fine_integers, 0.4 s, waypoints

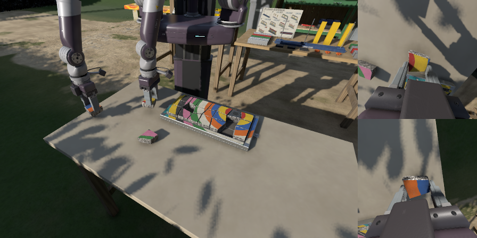R 440 -360 868, 0 -1 -100, -39 -92 0, 60. L 338 -114 872, 0 0 -100, -99 16 0, 48. Base. Camera 969 162 1322, -74 -18 -64, -22 97 -1
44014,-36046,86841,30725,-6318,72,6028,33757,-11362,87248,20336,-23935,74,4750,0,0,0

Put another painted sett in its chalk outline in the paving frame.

43328,-25452,88828,29524,-10684,42,4708,33110,-1407,89174,26376,-16994,61,3486,2,27,0
